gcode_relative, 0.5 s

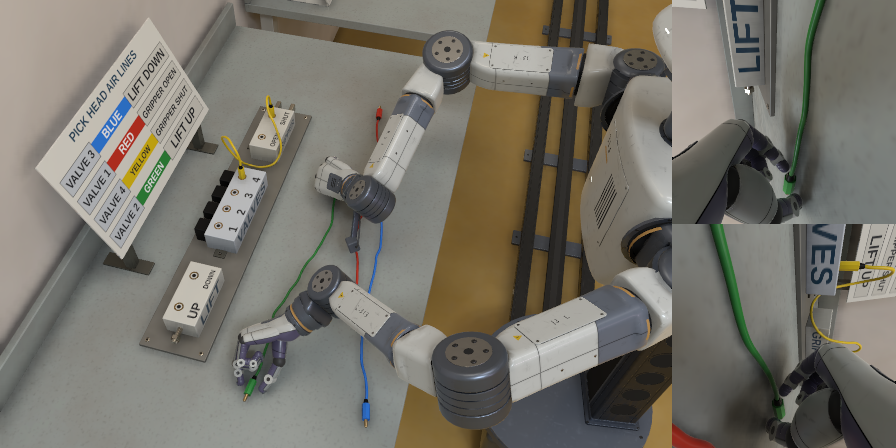R 599 -161 11, -16 -75 -64, 98 -21 1, 14, tips 14 27 124, 15 68 126, 7 44 74, -10 40 66, -22 39 60. L 696 322 12, 15 75 -64, -98 20 -1, 14, tips 14 -27 124, 15 -68 126, 7 -43 74, -10 -40 66, -21 -40 59. Base. Camera 480 794 1099, 8 -61 -79, -99 -13 -1

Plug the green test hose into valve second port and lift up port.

T1 G91 G1 X0.0 Y0.0 Z0.0 A0.0 B0.0 C0.0 S0.0
T1 M100 (thumb) -0.6 7.4 -0.2
T1 M100 (index) 0.0 -8.9 -0.3
T2 G91 G1 X0.0 Y0.0 Z0.0 A0.0 B0.0 C0.0 S0.0
T2 M100 (thumb) -0.2 -9.0 -1.0
T2 M100 (index) 1.5 13.5 -0.3
